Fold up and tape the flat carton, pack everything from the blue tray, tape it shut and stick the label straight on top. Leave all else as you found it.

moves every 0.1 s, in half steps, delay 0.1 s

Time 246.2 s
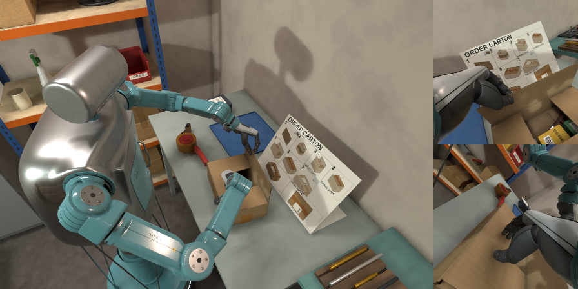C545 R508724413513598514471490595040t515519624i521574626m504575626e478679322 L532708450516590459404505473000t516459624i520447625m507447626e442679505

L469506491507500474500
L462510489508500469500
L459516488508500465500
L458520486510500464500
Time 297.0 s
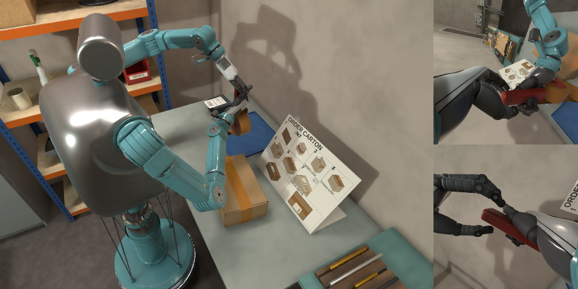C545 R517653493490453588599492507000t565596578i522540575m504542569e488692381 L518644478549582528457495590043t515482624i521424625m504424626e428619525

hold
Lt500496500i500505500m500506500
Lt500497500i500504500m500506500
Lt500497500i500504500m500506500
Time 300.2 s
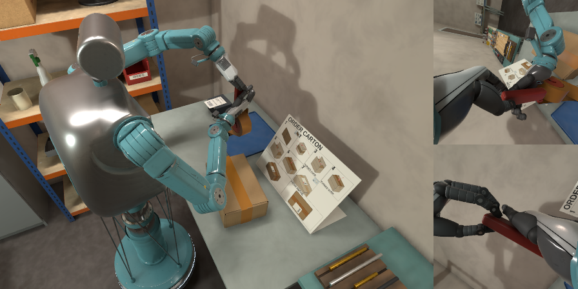C545 R518653490489454588599492508000t564595580i523575602m505578609e488691378 L517644478549582528457495590015t516469624i517439625m504439625e428620525

R525490441
R523490442
R519490454
hold
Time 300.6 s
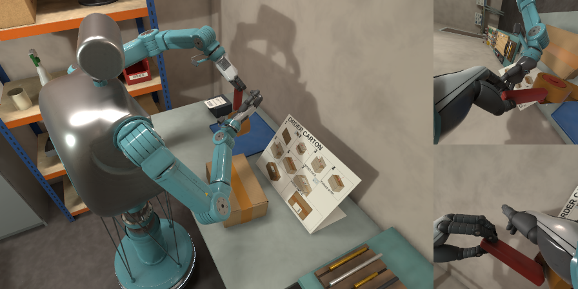C545 R523651477490454588599492507000t564595580i523580604m505584611e491687366 L518644478549582528457495590015t516469624i520439625m505439625e428620525

hold
hold
hold
L485498506500504500500t501464482i500524489m500514493
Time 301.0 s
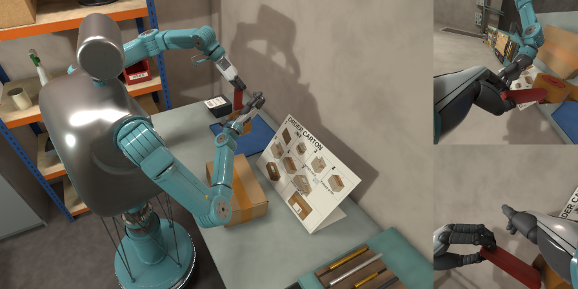C545 R524650475490454588599492507000t564595580i523580604m505584611e492687363 L518644478549582528457495590015t516469624i520439625m505439625e428620525

L469500514498508501500e476502526
L455502521497512499500e465504537
L449504524497514499500
R499500498 L443504526500516500500
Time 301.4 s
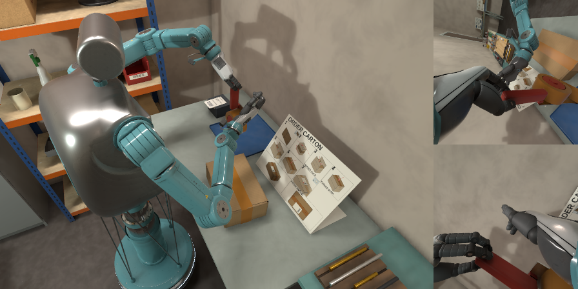C545 R524650475490454588599492507000t564595580i523580604m505584611e491686363 L512645481551582525461496592015t515469624i520439625m504439625e424620530

L439504530500518500500
L431506533498520501500
L425510535498520501500
L422510536498522501500
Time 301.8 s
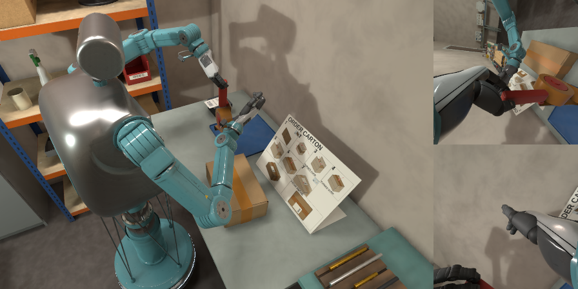C545 R524650474490454588599492507000t564595580i523580604m505584611e491686363 L500646486554582518473496596015t515469624i521439625m504438625e413625539

L420512537498522501500t503465483
L419516539498524501500
L417520540499524503500e423522527
L417522540499524503500e420520522
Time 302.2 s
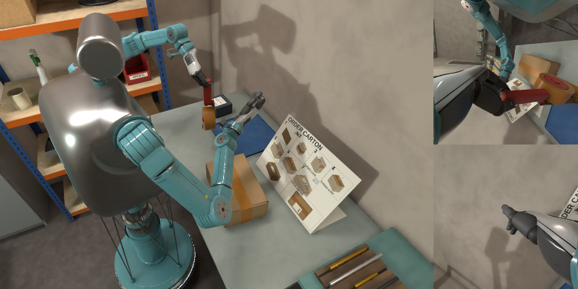C545 R524650474490454588599492507000t564595580i523580604m505584611e491686363 L483649494557582508489497599015t515469624i521439625m504438625e398631546

L417524540498524501500e418522516
L419526539498524501500e417522512
L419530539498522501500
L422530538498522501500
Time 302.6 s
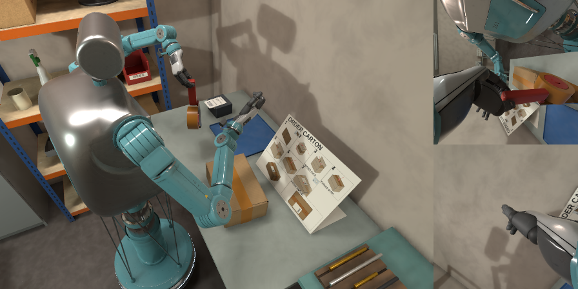C545 R524650475490454588599491507000t564595580i523580604m505584611e491686363 L466654502557582498506498600015t515469624i521439625m504438625e380636550

L425528535498522501500
L431528533499520503500
L435528531499518503500
L442526528498518501500
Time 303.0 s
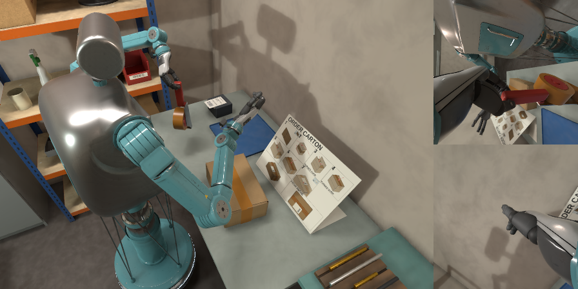C545 R524650475490454588599492507000t564595580i523580604m505584611e491686363 L450661509556582489521499598015t515469624i521439625m504438625e365639550

L447524524498516501500
L455520521500514500500
L464516518500510500500
L480508510
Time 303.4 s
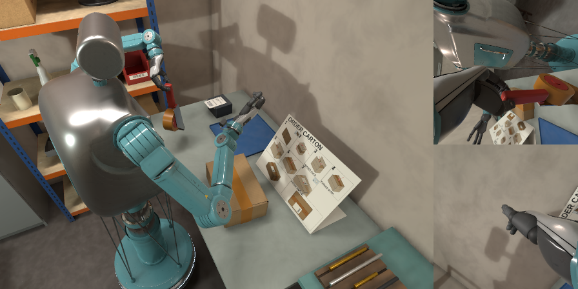C545 R524650475490454588599492507000t564595580i523580604m505584611e491686363 L439666514555581482532500595015t515469624i521439625m504438625e355639548

hold
Lt504465484i499523490m500516493
hold
Li501524489
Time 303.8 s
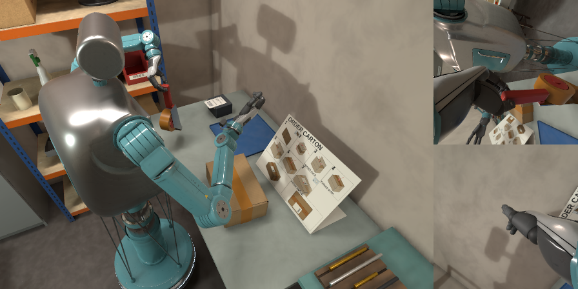C545 R524650475490454588599492507000t564595580i523580604m505584611e491686363 L436668515555582480534500594015t515469624i519439625m504438625e353639548

Li504526488m502514493
hold
hold
L498496501t502464483i500524489
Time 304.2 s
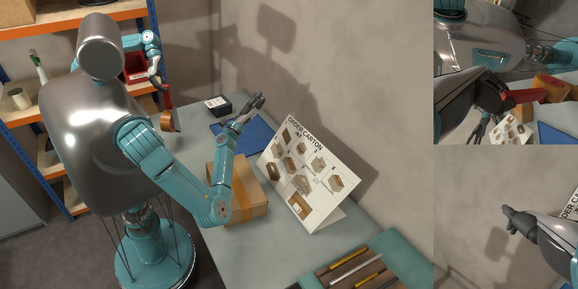C545 R524650475490454588599492507000t564595580i523580604m505584611e491686363 L436668515554582481534500594015t516469624i520439625m503439625e353639548

hold
Li498523490
L500498500t501464483i495520491m501515492
hold
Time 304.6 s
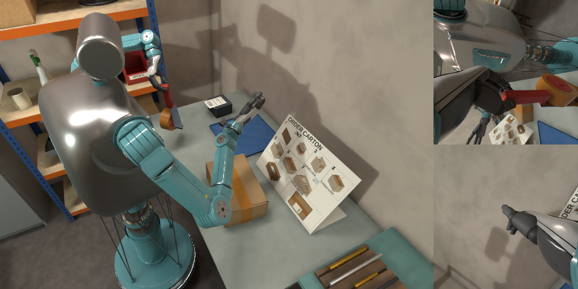C545 R524650475490454588599492507000t564595580i523580604m505584611e491686363 L436667515554582480534500594015t515469624i524439625m503438626e353639548

R500506500e494514502 L499504498t504465484i499523490m502516492e504512500
R501520502e478542509 L500518500e511550500
R501536502e466566513 L500534500i501524489e518588497
R502540499e464572513 L500538500498502501500i504526488e522602496
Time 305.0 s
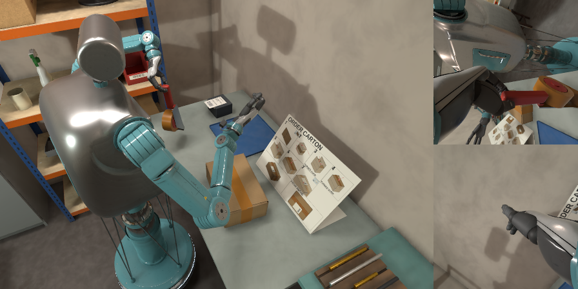C545 R524652475490454588599492507000t564595580i523580604m505584611e489690364 L436669515554582481534499594015t514469624i515439625m504438625e354643548

R501534497e471562513 L500532500e523596493
R499518498e476542511 L500518500500500500500e524578491
R497504499e484520508 Li499522490e518546491
L497498499i497520491m500516492
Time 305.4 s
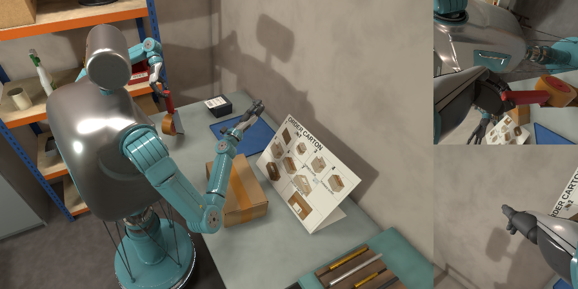C545 R525659475490454588599492507000t564595580i523580604m505584611e483703366 L436676515554582480535500594015t515470624i523440625m505438625e358663546

Lt504463483i495518492
L500498500
Lt506464483i499521490
L506500498501502502500
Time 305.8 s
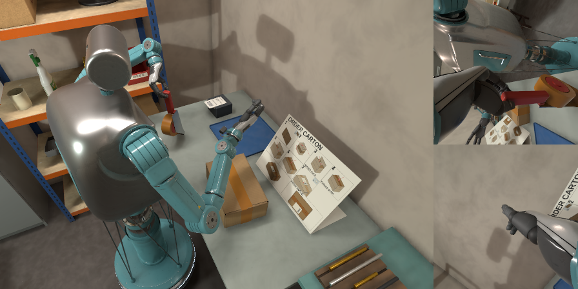C545 R524659475490454588599492507000t564595580i523580604m505584611e482703367 L436676515554582480535500594015t513470624i520439625m504439625e359665546

L524506491504508509500
L544510486507516519500i501523490
L554512479510520522500
L554512473512520521500e604492499
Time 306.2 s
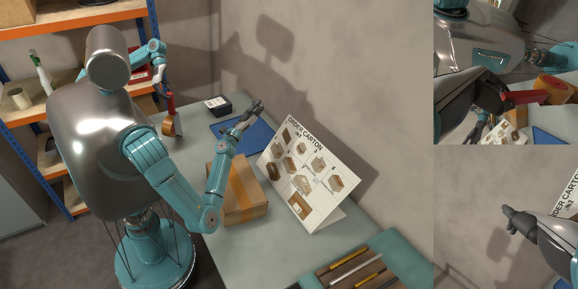C545 R524659475490454588599492507000t564595580i523580604m505584611e482703367 L441678514547586479540500592015t514470624i518439625m504439625e369667546

L551510466512518519500t505463483i503525489e592474499
L552510461510520515500m500514494e585464498
L553512454506522511500i501524489e579466494
L553512448503522503500i497519491e577478484
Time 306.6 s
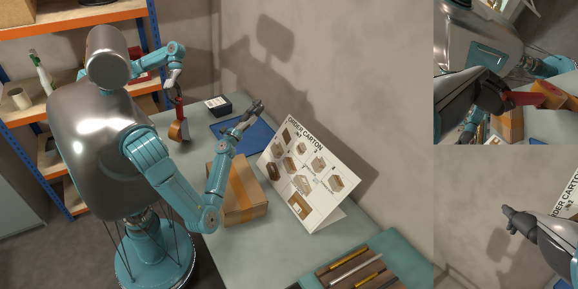C545 R524659475490454588599492507000t564595580i523580604m505584611e482703367 L451681507531593480553500585015t515470624i523440625m504439625e390663546

L551516438503524501500i496518492e577496473
L550522430500524500500e580492468
L555534426501518502500e576494463
L560542428501510502500e571502456
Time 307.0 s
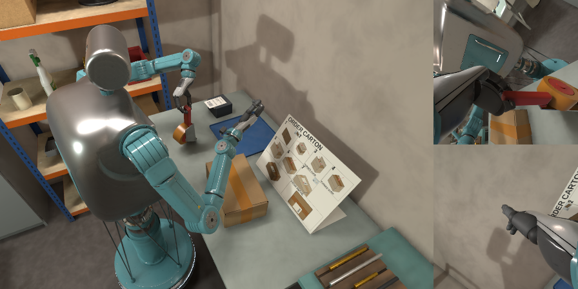C545 R524659474490454588599492507000t564595580i523580604m505584611e482703367 L462685494525594477567500574016t514470624i524440625m503438626e407660541

L559552435501504502500
L554558445501502502500t506464483i496520491m502517490
L544564458
L533566468500500500500
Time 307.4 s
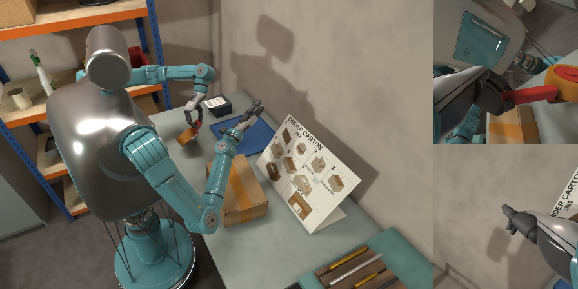C545 R524659474490454588599492507000t564595580i523580604m505584611e482703367 L474695480522595478571500570016t514469624i525440625m502437627e421661531

L520572480500498500500
L511574489500500500500
L506578493501500502500
L506580493t508464483m502520489e503526480
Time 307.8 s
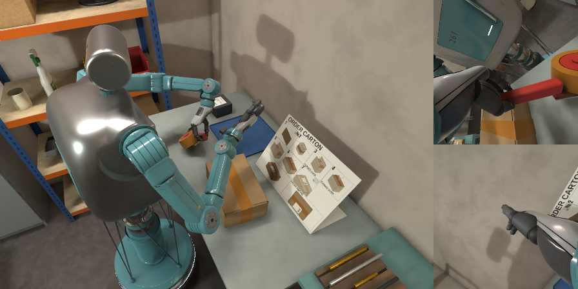C545 R524659474490454588599492507000t564595580i523580604m505584611e482703367 L480709475521595479571499570016t513469624i526440625m502436627e424667524

L506580493
L507576495500500500500
L506572493501498502500t511464483
L506566493501498504500
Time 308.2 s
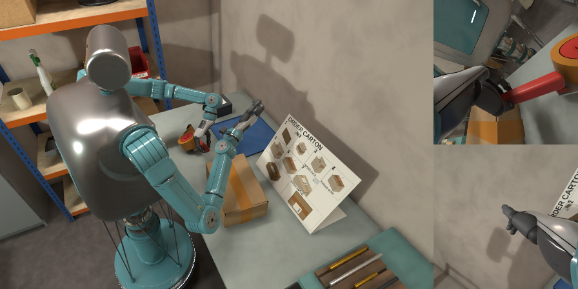C545 R524659475490454588599492507000t564595580i523580604m505584611e482703367 L481726474520596480571499570016t512469624i525441625m501435627e426672519

L506560493505498507500
L504554494508500510500
L504544494508500510500e526494462
L504534494508498510500e525488469
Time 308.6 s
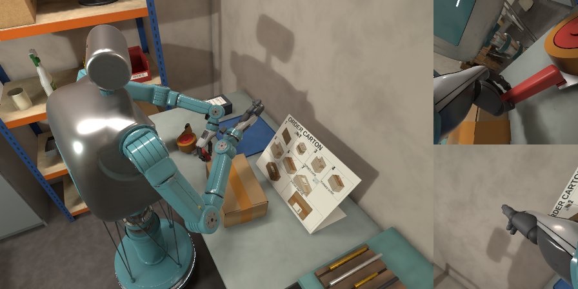C545 R524659475490454588599492507000t564595580i523580604m505584611e482703367 L482739473515598485571499570016t513470624i525442624m501436626e429676511

L504522499507498506500e517492477
L502516499503498503500t511462482
hold
hold
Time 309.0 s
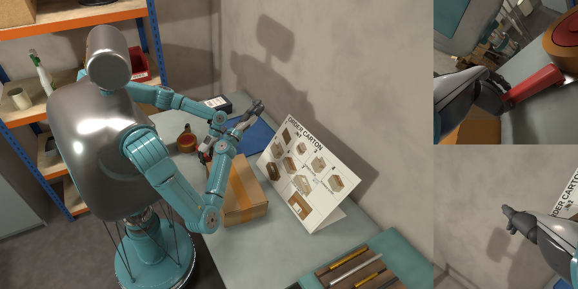C545 R524659475490454588599492507000t564595580i523580604m505584611e482703367 L483744472510599490571500570016t513471624i525442624m501436626e434674505

hold
hold
Lt511462482i494519492m504521489
L502502499
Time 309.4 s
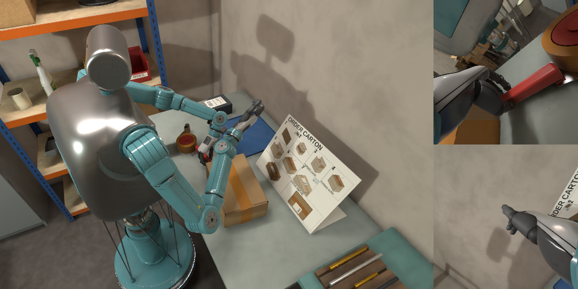C545 R524659475490454588599492507000t564595580i523580604m505584611e482703367 L483745472510599490571500570016t514471624i525442624m501437626e434674504

hold
L501502497i503519493m505519490
L500500500500498500500
L500500500t501464483i504522491m503514492
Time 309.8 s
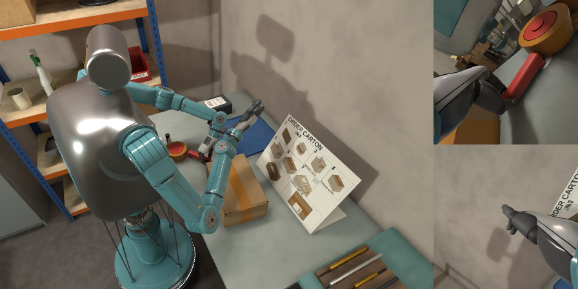C545 R524659475490454588599492507000t564595580i523580604m505584611e482703367 L483745472510599490571500570012t525468624i518438625m503443624e434674504

Lt494467485i501525489m501512493
Lt491467485i499526488m501510494
L497500499500504500500t489466484
L495500498500510500500t490466484i501524489
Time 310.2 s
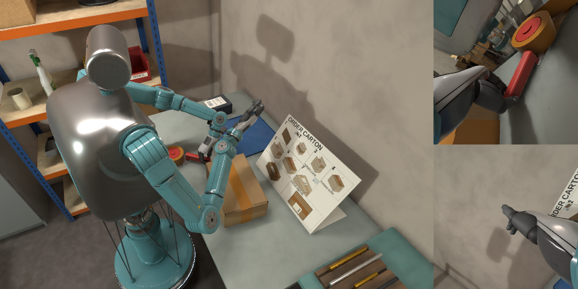C545 R524659475490454588599492507000t564595580i523580604m505584611e482703367 L483745472510599490571500570011t527468623i517439625m503445622e434674504

L490498495500514500500
L488498496500518500500t490466484
L486500497500522500500t487466484i499525488m501510495
L487500494500522500500
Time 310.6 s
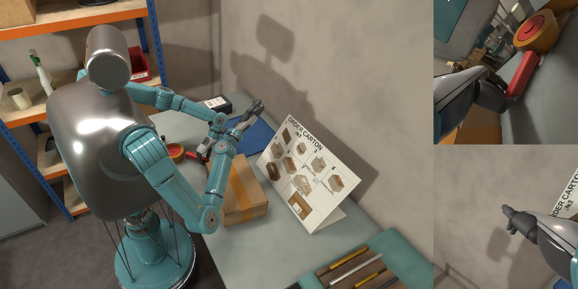C545 R524659475490454588599492507000t564595580i523580604m505584611e482703367 L481745471509599489578500562012t527468624i522438626m504444622e434674504

L489500493500518500500
L490498495500516500500t488466483
L490498497500512500500
L496500500500508500500t486466483
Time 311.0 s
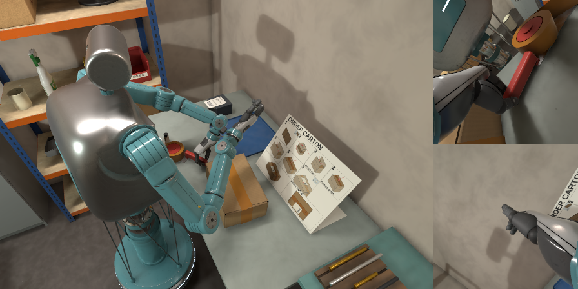C545 R524659475490454588599492507000t564595580i523580604m505584611e482703367 L478745470508599488586500552012t525468624i518438625m504444623e434674503

hold
hold
Lt488467484m501510495
Lt495484495i501512496m501506498
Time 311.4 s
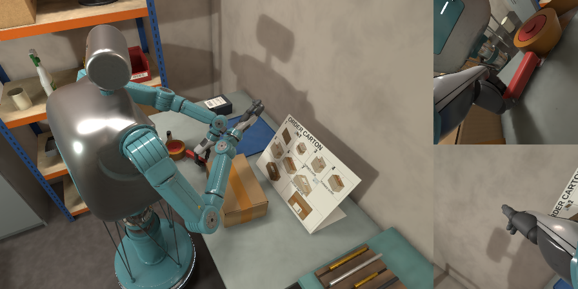C545 R524659475490454588599492507000t564595580i523580604m505584611e482703367 L478745470507599488587500550012t523468624i518438625m504443623e435674502

Lt501500500i500499500m500501500
Lt501501500m500499500
Lt500501500i500498500
Lt499501500i500498500m500498500
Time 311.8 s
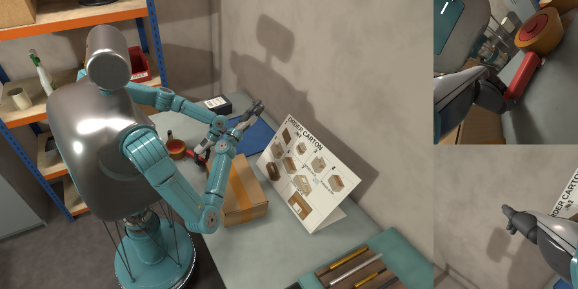C545 R524659475490454588599492507000t564595580i523580604m505584611e482703367 L478745470507599488587500550017t525471624i518437625m503442624e435674502

Lt499502500i500497500m500497500
Lt495508500i501492500m500489501
Lt493509500i502491500m500488501
Lt493506500i502494500m500490501
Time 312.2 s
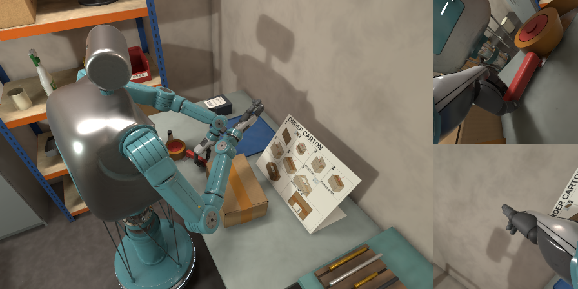C545 R524659475490454588599492507000t564595580i523580604m505584611e482703367 L478745470507599488587500550028t522476624i518431625m503434624e435674502

Li502498500
Lt497500500m501498501
Li501500500
L496480501t499505500i501494500m500494500
L491450505t499504500m500494500
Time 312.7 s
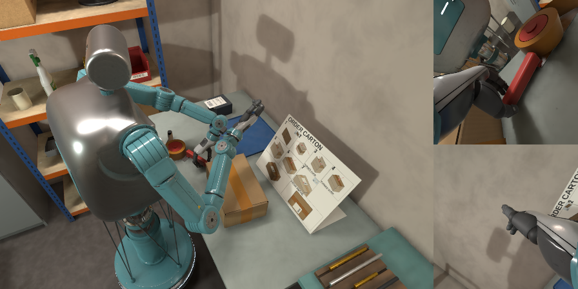C545 R524659475490454588599492507000t564595580i523580604m505584611e482703367 L478745470507599488587500550038t516480624i521427625m504427625e435674502

L485434512t500505500
L476438516t500508500i500493500m500492500e483478556
L465454520497500503500t500513500i500488500m500488500
L453472529t500516500i500484500m500484500
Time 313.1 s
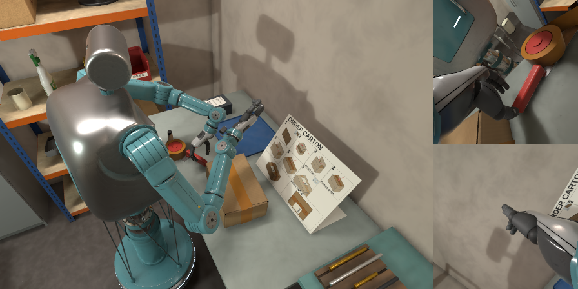C545 R524659475490454588599492507000t564595580i523580604m505584611e482703367 L475734472508599488587499550051t515486624i521420625m504420625e432671512

L443486535495498504500t500518500i500483500m500483500
L435494537495498504500t500518498i500483498m500483499
L433498538495498504500t500517495i500484495m500483496
L433498538495500504500t500516493i500484492m500483493
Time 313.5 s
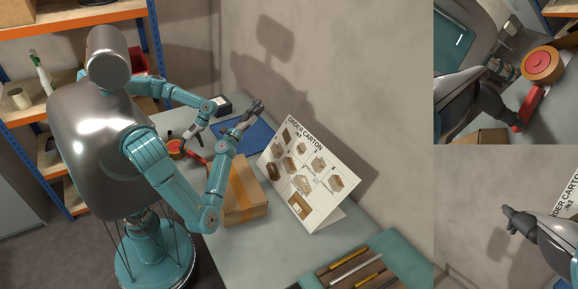C545 R524659475490454588599492507000t564595580i523580604m505584611e482703367 L463729479506599486586502550094t515508624i521398625m504399625e422671524

L433498538495500504500t500516491i500484490m500485492e443496547
L433498538496498506500t498512493m500489493
L433498538496498506500t497506496
L435498537495500504500t500502498
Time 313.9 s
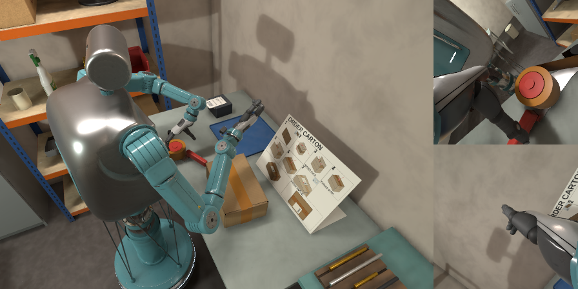C545 R524659475490454588599492507000t564595580i523580604m505584611e482703367 L449729486504598483586506551096t515527615i521380615m504380617e409671534

L450498527497500503500
L477500513
hold
hold
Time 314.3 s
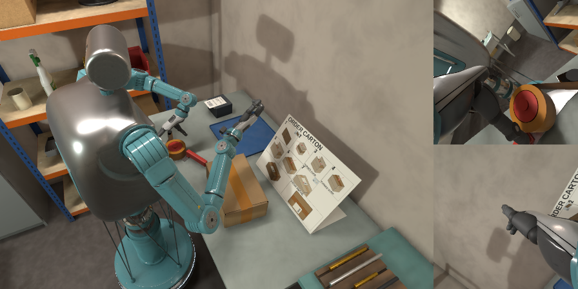C545 R524659475490454588599492507000t564595580i523580604m505584611e482703367 L439729492502598481585508551096t515528614i521378614m504377615e399671540

L500500500
hold
L500500500
L504516505500506500500
L511538511500512500500
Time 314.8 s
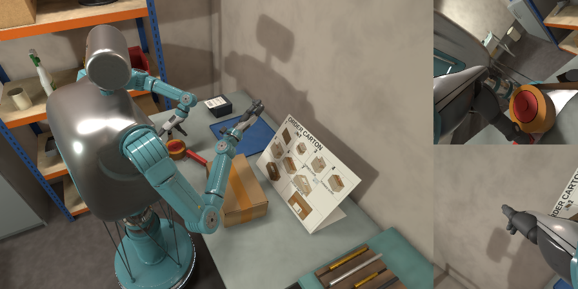C545 R524659475490454588599492507000t564595580i523580604m505584611e482703367 L439729492502598481585509551096t515528614i521378614m504377615e399671539

L511552513500514500500
L507552508
L502548506
L501546502
